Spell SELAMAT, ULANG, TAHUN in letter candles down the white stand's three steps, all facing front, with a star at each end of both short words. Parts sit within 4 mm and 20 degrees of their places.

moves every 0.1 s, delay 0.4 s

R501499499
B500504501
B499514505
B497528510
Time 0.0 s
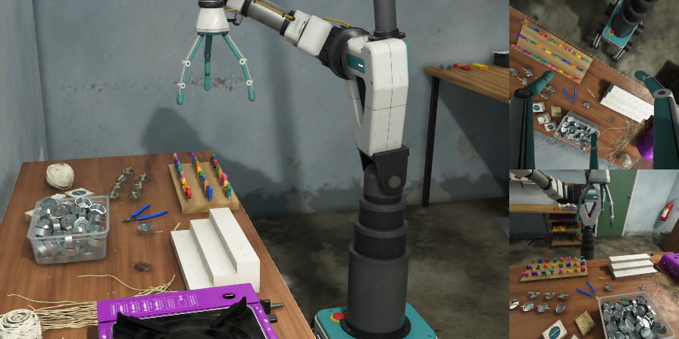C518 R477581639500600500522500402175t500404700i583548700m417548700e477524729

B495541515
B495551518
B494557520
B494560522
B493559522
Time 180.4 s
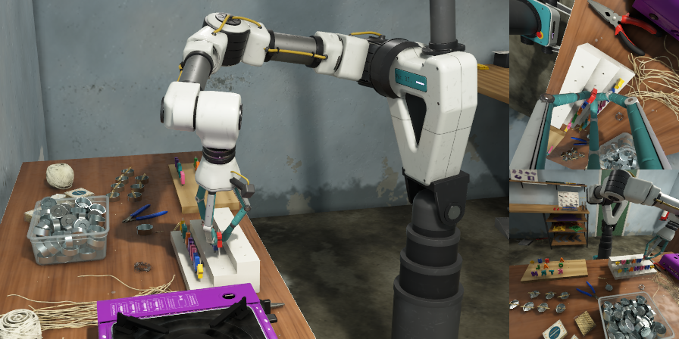C518 R482637554493595529403501476004t500486699i504503699m495502699e485546620

R501505499
R501505500
R501504500
hold
hold
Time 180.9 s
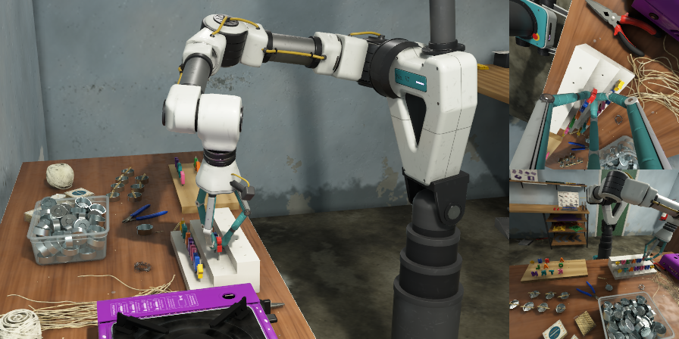C518 R482639554493596527403500476004t500486699i504503699m495502699e484547621

hold
Rt500508498i489493496m510495496
Rt500503500i496498499m503498499
Rt500499500i501500500m499500500
Rt500499500i501501500m499501500
Rt500498499i502501499m499501499
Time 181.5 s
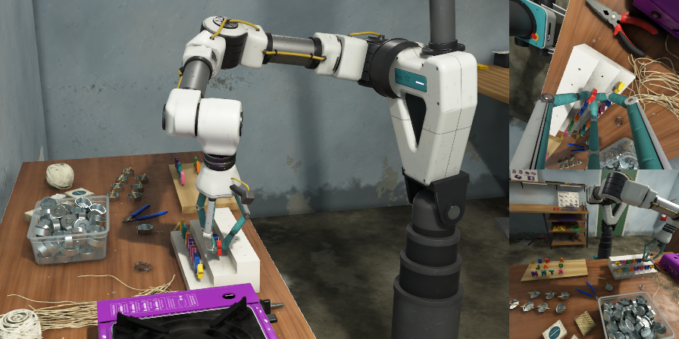C518 R482641554493596527403500476004t500486699i504503699m495502699e484548621

Rt500498499m498501499
Rt500494500i506503500m494503500
Rt500492501i512507501m489506501
Rt500495501i511506500
Rt500500501
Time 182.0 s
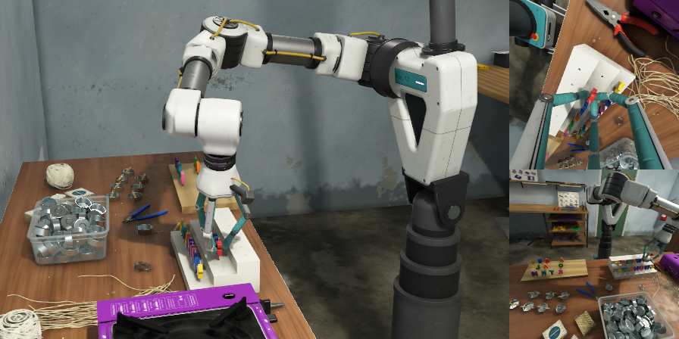C518 R482641554493596527403500476009t500483699i506504699m493504699e484548621

Rt500502500
R501495499m499501500
R501490500t500502499
R501479501t500501500
R501471505500501500500
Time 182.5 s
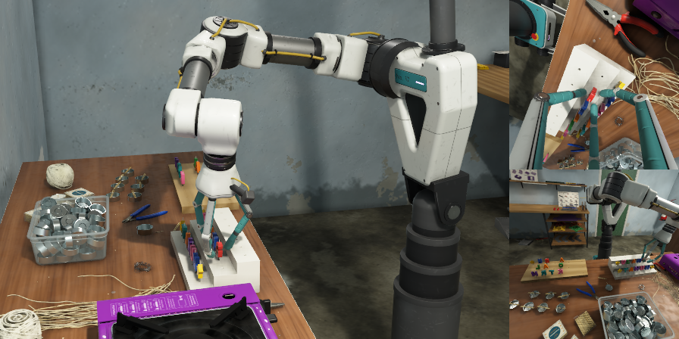C518 R482641554493596527403500476030t500477700i518511699m482510699e484548621

R499472523500505500500
R497479543500510500500
R494489560500519500500
R493494567501526499500e493496563
R493498569501531499500
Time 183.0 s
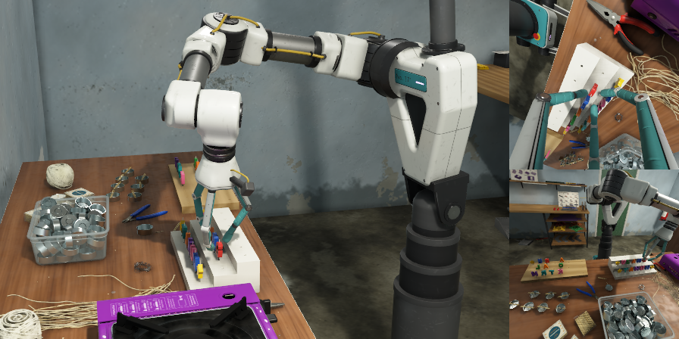C518 R482636555493596527403500476030t500479700i518511699m482511700e484545622

R493499569501534499500
R494499569501536499500
R494499570502536499500
R494499570502536499500e513504571
R494499570502536499500
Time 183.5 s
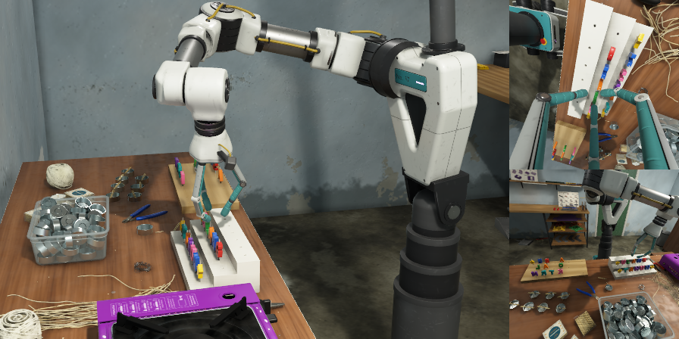C518 R479630581503596528400500508030t500479700i518511699m482511700e482541651

R495499570501536499500
R495499570501536499500
R495499570501536499500
R496499570501536499500e535512564
R496499570501536499500
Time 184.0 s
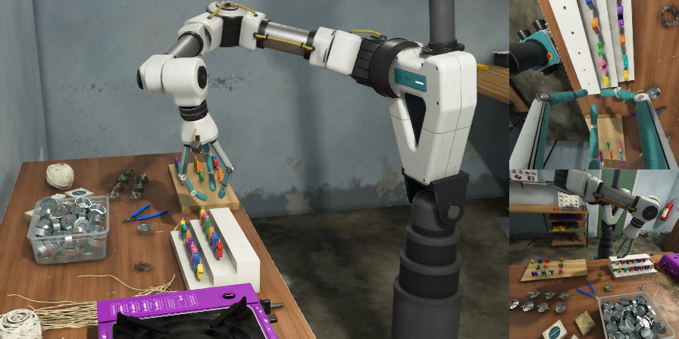C518 R477631608516596524415501553030t500479700i518511699m482511700e485543675

R497499570501535500500
R497499570501535500500
R497499570501536499500
R497499570500536499500
R498499570500536499500
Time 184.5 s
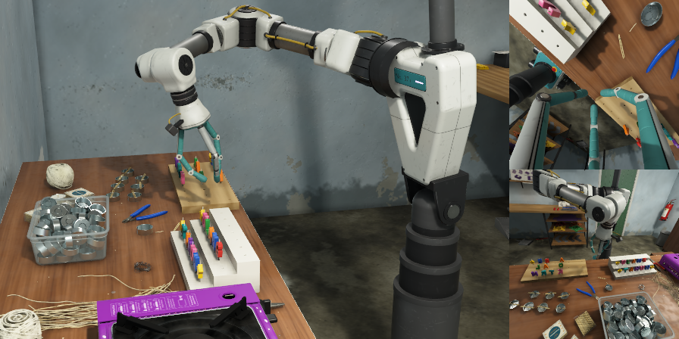C518 R475631640529595511459502591030t500479700i518511699m482511700e503549710

R499499569500535499500
R499499569501535499500
R499499569501535499500
R499499569501536500500
R499498568500536500500e538519516
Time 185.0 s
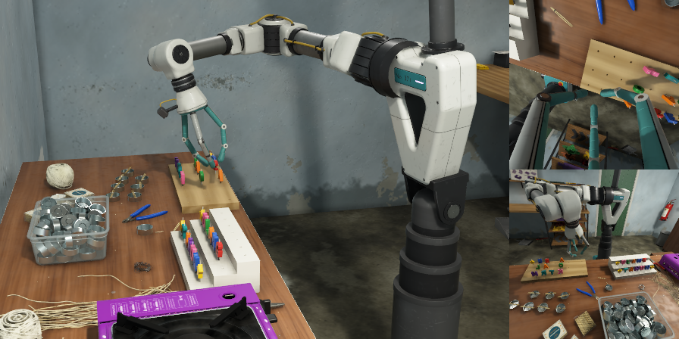C518 R474631669531595494511503599030t500479700i518511699m482511700e524559729

R499499567500536500500e534520512
R499499567500536500500
R500499567500535499500
R501500566500535499500
R500502564500535500500
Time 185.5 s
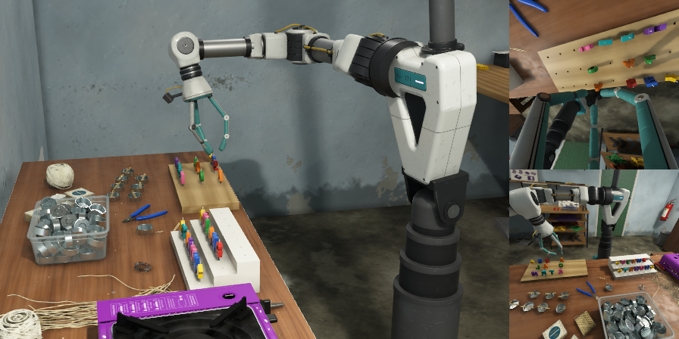C518 R473631695526594480556502583030t500479700i518511699m482511700e539565737

R501508555500534500500e518512503
R501514544501532500500
R502519526501525500500
R502520512501518500500
R502515503500510500500
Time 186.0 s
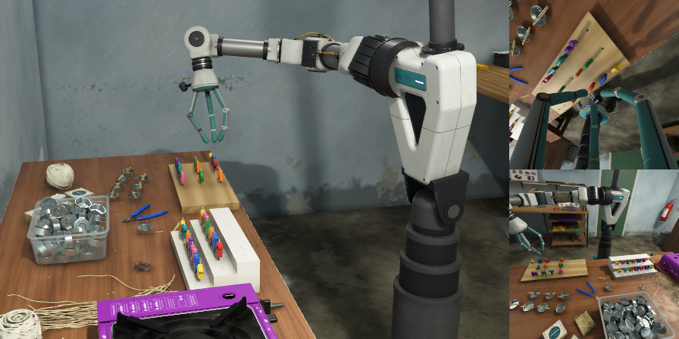C518 R471631725511594467592503539030t500479700i518511699m482511700e553573741

R502509499500505501500
R501504499
hold
hold
R502499499
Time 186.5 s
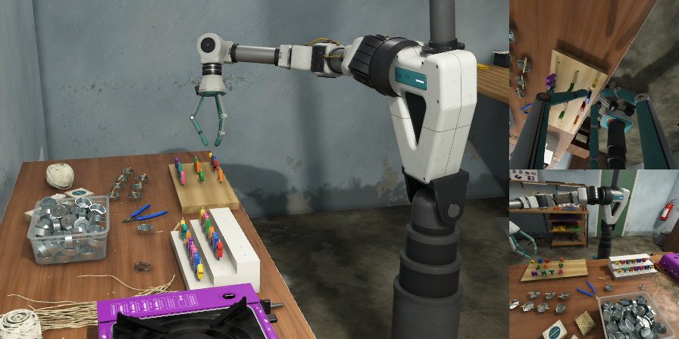C518 R470639734501594465600502509030t500479700i518511699m482511700e558576741

hold
hold
hold
R500508499500494500500t500503500i498499500m502499500
R499518499500490500500t500505500i496497500m504497500
R499522499500490500500t500505500m504497500
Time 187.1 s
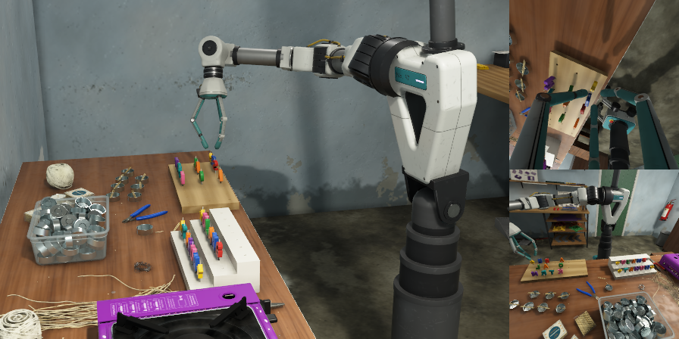C518 R470640734500594466600503509030t500479700i518511699m482511700e559577742

R500519499t500505500i496497500m504498500
R502511499t500505500i496498500m505498500
Rt500505500i496498500m505498500
Rt500501500i496498500m504497500
Rt500500499i496498500m504497500
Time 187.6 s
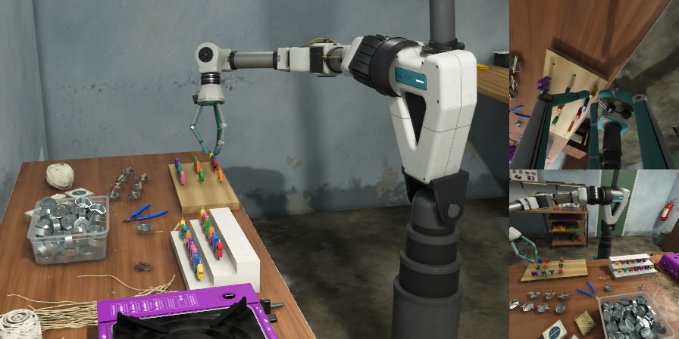C518 R470646734504594466598503518020t500484700i514508699m485508700e556575741

Ri496498500m500499500
Ri496498500
Rt500501500i496497500
Rt500503499i497498498m505497498
Rt500508497i493495496m511494496
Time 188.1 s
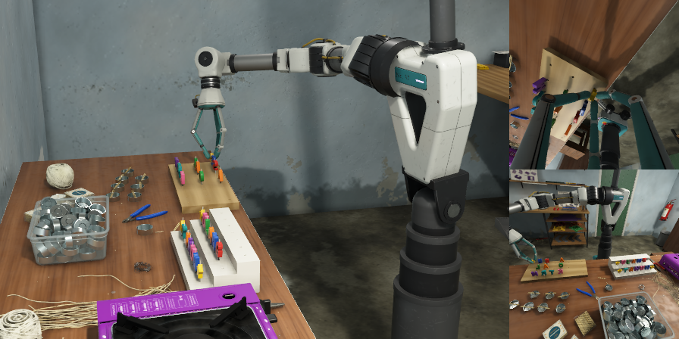C518 R470648734504594466598503519011t500485700i508505699m491505700e556575741

Rt500512496i489492494m514492494
Rt500512496m511492495
Ri490492495m509492496
Rm508492496
Rt500510496i490491495
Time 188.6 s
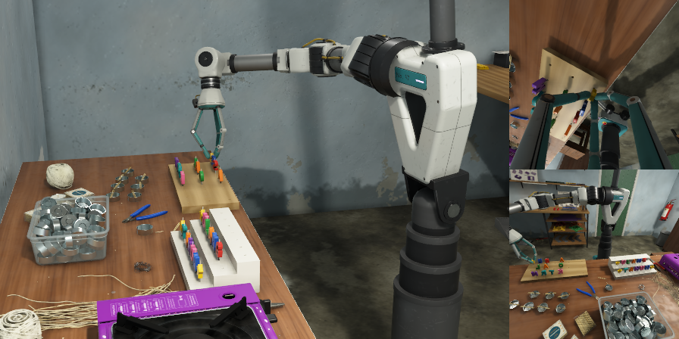C518 R470648734504594466598503519005t500486699i505504698m495504698e556575741

hold
hold
R502493498t500510497i492491496m508492496e497503499
R502486498
R502474495
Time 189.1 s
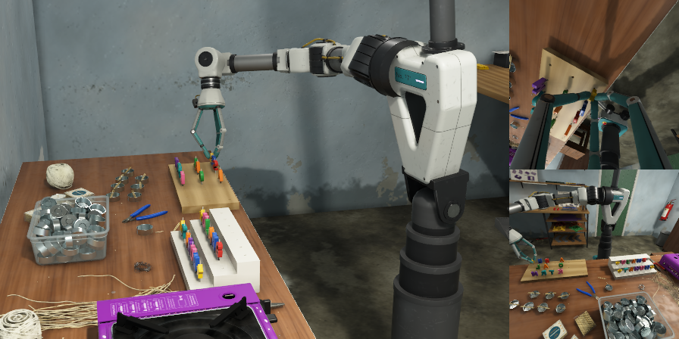C518 R470648734504594466598503519005t500486698i504504698m495504698e556575741

R502463491
R503454479500496499500
R503451467500490499500t500511497i492490496m507491497
R503456453500482499500e485491497
R504464444500476500500e480492496
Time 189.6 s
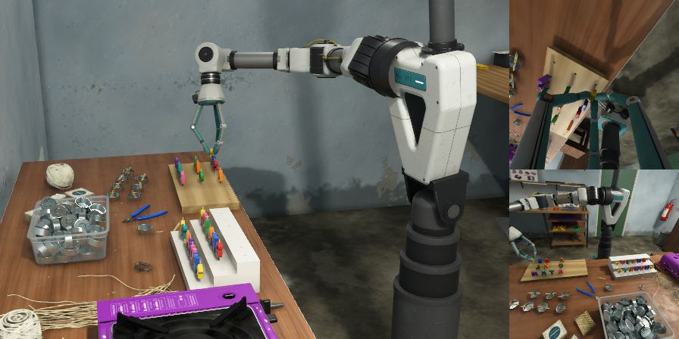C518 R470641733504594466598503518005t500486699i504503698m495503698e557576741

R504474437500472500500
R505482434500469500500
R505490432500468499500i493491496m507492496
R505494431499467499500
R504497430499467500500
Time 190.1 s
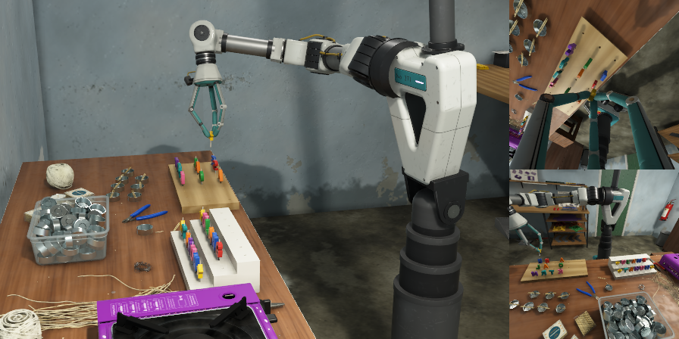C518 R471626717511594468592503539005t500485699i504502698m494502699e553573741

R505498429499467500500
R505499429499468500500
R505498429499468500500i494490496m506492497e455477477
R505499429499468500500e453476472
R506498428499467500500e451474467
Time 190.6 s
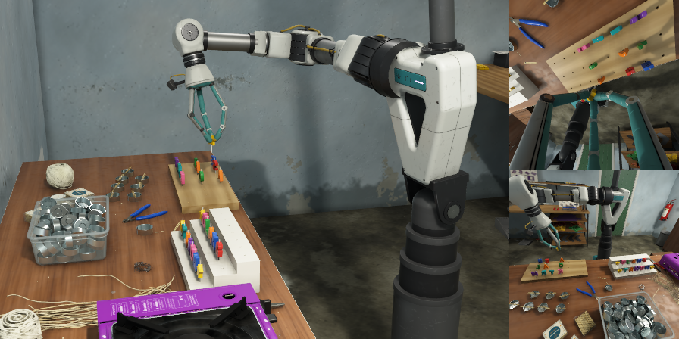C518 R474623686526594478560502580005t500485699i504502698m494502699e537564736

R506499428499467500500e449476460
R506498428499468500500e450476456
R506499428499468500500i494491496m505492497
R506499428499468500500
R506499427499468500500
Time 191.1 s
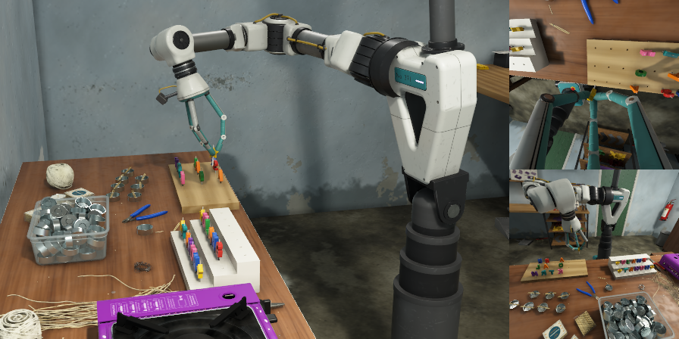C518 R475623659533594491521502598005t500485699i505502698m494502699e521556727

R507499427500468500500
R508498427500467500500e462487430
R508498427499467500500e467488427
R508499427499467500500e472490424
R509499427499468501500
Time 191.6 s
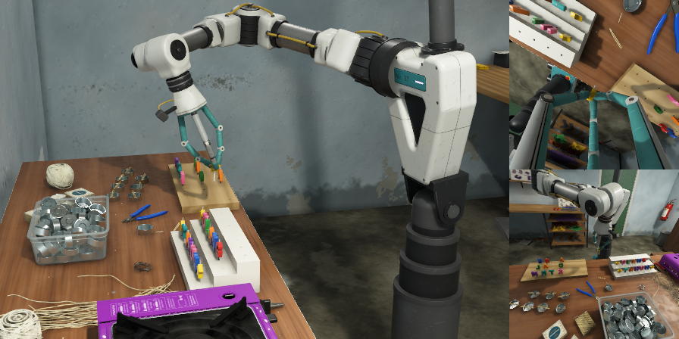C518 R477623630534594507473502596005t500485699i505502698m494502699e499546704

R509499427499468501500
R510499427499468500500
R510499427499468500500
R510499427499467500500e500499422
R510499427499467501500e506498422
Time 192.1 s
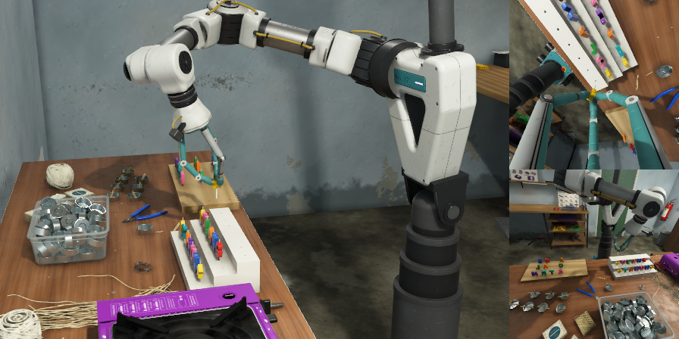C518 R479622597526594524428502569005t500485699i505502698m494502699e483541665

R511499428500467501500t500513496m504492497e511501422
R511502429500468501500e515505426
R511507432500468500500e519507429
R510518445499469500500t500512496i489494495m512495495
R509526461499471500500
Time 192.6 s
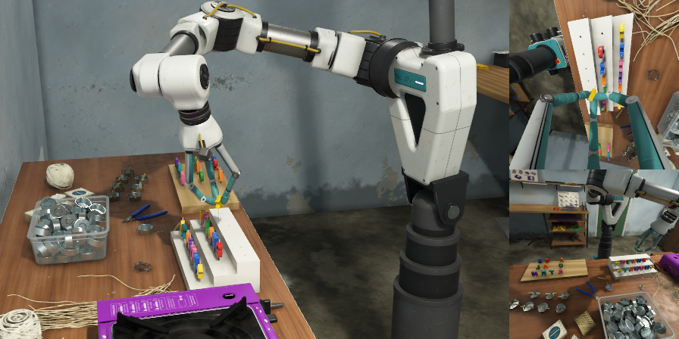C518 R482622570514594532405503532005t500485699i505502698m494502699e482540638

R506529478499477501500
R503525490499483501500
R502517497
R502510499499495500500
R501505500
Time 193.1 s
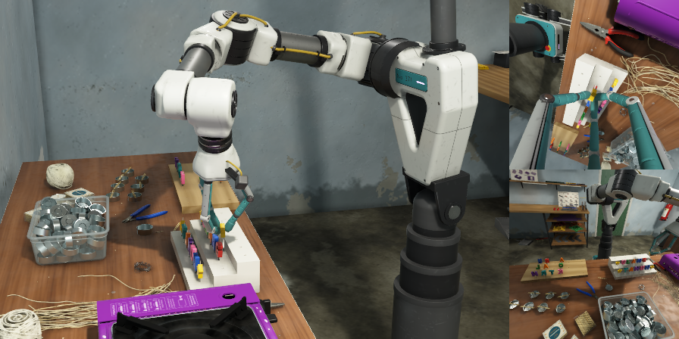C518 R484629546499594535401503488004t500486699i504503698m495503699e489544610

hold
hold
Rt500510497i490491495
hold
hold
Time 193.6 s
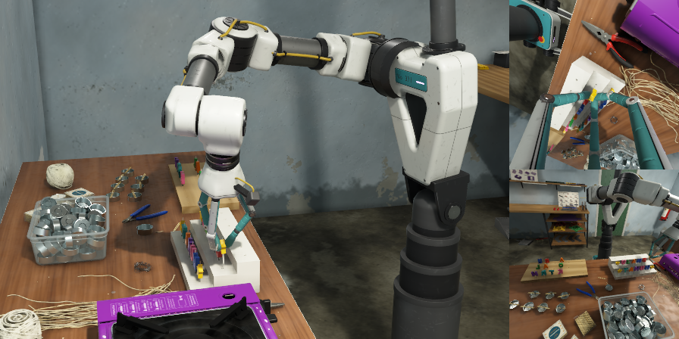C518 R484635545494594534403503476004t500486699i504503698m495504699e489547607

hold
hold
hold
R501500500
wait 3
R501499500501500501500
R501501500502502502500
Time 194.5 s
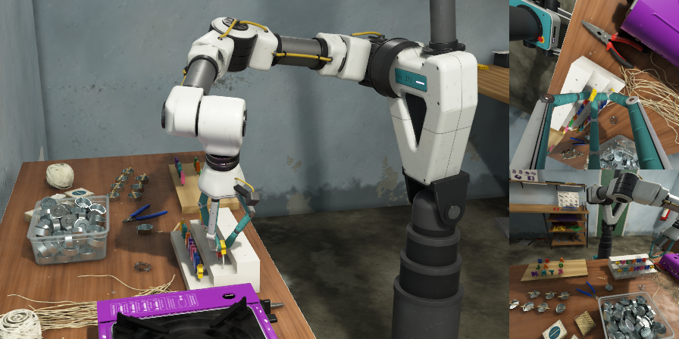C518 R484636545494594533403503476004t500486699i504503698m495503699e489547608

R501503501503504504500
R501505501503504504500
R501506501502503503500
R501506500
R501505500
R501505499
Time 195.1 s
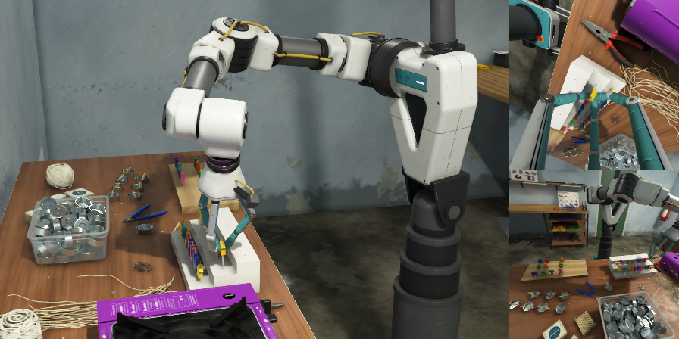C518 R484636545493593535403501478004t500486699i504503698m495503699e490547606

R501504499
R501504499
R501504500
R501503500
Ri490490494m511493495
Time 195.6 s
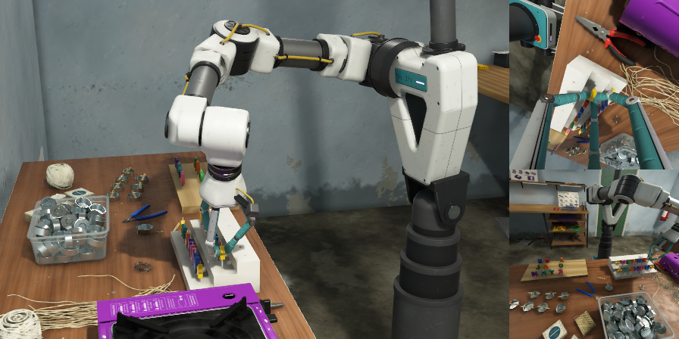C518 R484639546492593537402499480004t500486699i504503698m495503699e490549605

hold
hold
Rt500507498i493493497m508495497
Rt500502499i498498499m502499499
Rt500499500i500501500m499500500
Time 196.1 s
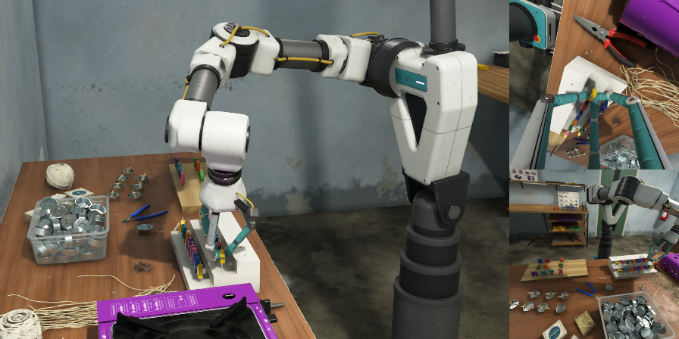C518 R484641545492593537402499480004t500486699i504503698m495503699e490550605

Rt500499500i501501500m499501500
Rt500499500i502501500m498501500
Rt500498500i502501500m498501500
Rt500494500i508504500m492504500
Rt500493500i511506500m490505500
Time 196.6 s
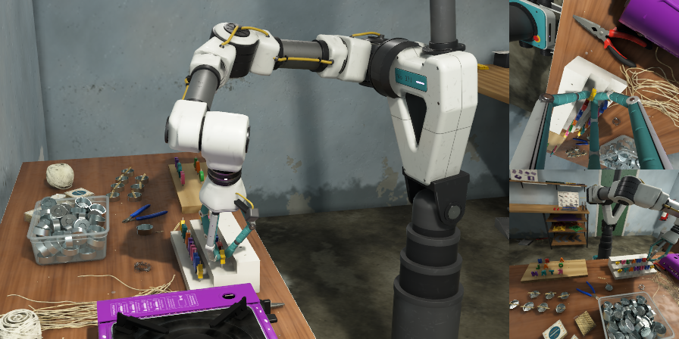C518 R484641545492593537402499480007t500484699i505504699m494504699e490550605

Rt500496500
Rt500500501i505503501m495503501
Rt500502501
R502495500t500502500
R502489500
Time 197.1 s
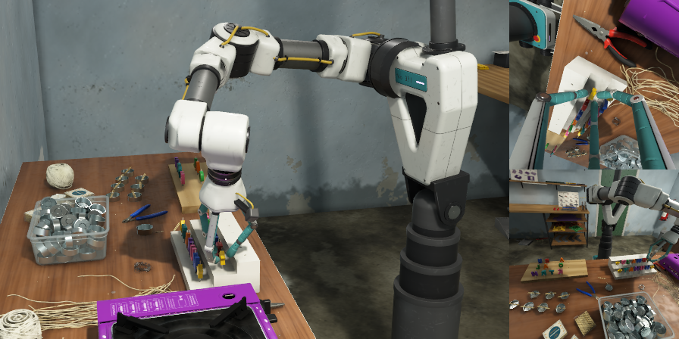C518 R484641545492593537402499480026t500477699i515509699m485509699e490550605

R501478502
R500470508500501500500
R498469525500505500500
R496474544500511500500
R494484559500519500500e483486555
